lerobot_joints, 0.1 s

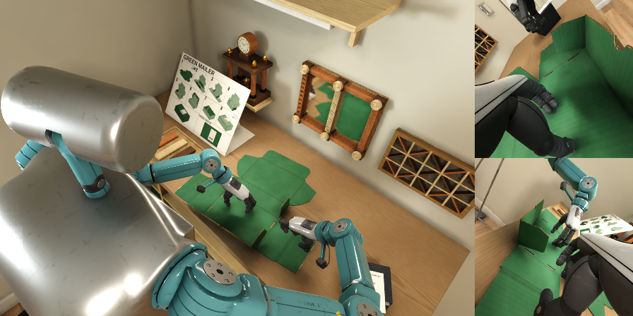R joints 50 49 -71 80 115 -52 -80, 435 -199 71, 2 18 -98, 8 98 18, 30, tips 16 16 107, 16 77 108, 6 44 74. L joints 29 13 -40 78 49 -62 -40, 448 37 17, 1 0 -100, -35 94 0, 56, tips 15 -9 124, 21 -81 125, 4 -79 125. Torso joints 443. Base. Camera -79 -398 1000, 53 44 -73, 64 -77 0
{"right_j1.pos": 50.1, "right_j2.pos": 48.9, "right_j3.pos": -71.4, "right_j4.pos": 80.5, "right_j5.pos": 115.2, "right_j6.pos": -51.5, "right_j7.pos": -79.6, "right_grip.pos": 31, "right_thumb_x.pos": 16.4, "right_thumb_y.pos": 15.9, "right_thumb_z.pos": 106.9, "right_index_x.pos": 15.9, "right_index_y.pos": 77.4, "right_index_z.pos": 107.9, "right_middle_x.pos": 6.5, "right_middle_y.pos": 44.0, "right_middle_z.pos": 74.4, "left_j1.pos": 29.2, "left_j2.pos": 12.7, "left_j3.pos": -40.1, "left_j4.pos": 78.4, "left_j5.pos": 48.6, "left_j6.pos": -62.0, "left_j7.pos": -40.0, "left_grip.pos": 58, "left_thumb_x.pos": 15.3, "left_thumb_y.pos": -9.3, "left_thumb_z.pos": 124.2, "left_index_x.pos": 21.0, "left_index_y.pos": -80.7, "left_index_z.pos": 124.9, "left_middle_x.pos": 4.3, "left_middle_y.pos": -79.4, "left_middle_z.pos": 124.9, "t1.pos": 442.8, "forward.pos": 0.0, "left.pos": 0.0, "turn_left.pos": 0.0}

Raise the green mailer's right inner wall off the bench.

{"right_j1.pos": 48.6, "right_j2.pos": 46.8, "right_j3.pos": -69.5, "right_j4.pos": 69.9, "right_j5.pos": 117.8, "right_j6.pos": -55.0, "right_j7.pos": -87.2, "right_grip.pos": 31, "right_thumb_x.pos": 15.7, "right_thumb_y.pos": 16.1, "right_thumb_z.pos": 106.1, "right_index_x.pos": 15.7, "right_index_y.pos": 77.1, "right_index_z.pos": 107.2, "right_middle_x.pos": 6.5, "right_middle_y.pos": 44.0, "right_middle_z.pos": 74.5, "left_j1.pos": 28.5, "left_j2.pos": 12.6, "left_j3.pos": -40.2, "left_j4.pos": 76.8, "left_j5.pos": 49.1, "left_j6.pos": -60.9, "left_j7.pos": -41.4, "left_grip.pos": 56, "left_thumb_x.pos": 15.1, "left_thumb_y.pos": -12.1, "left_thumb_z.pos": 124.4, "left_index_x.pos": 21.2, "left_index_y.pos": -81.0, "left_index_z.pos": 125.7, "left_middle_x.pos": 4.3, "left_middle_y.pos": -80.7, "left_middle_z.pos": 124.8, "t1.pos": 442.0, "forward.pos": 0.0, "left.pos": 0.0, "turn_left.pos": 0.0}
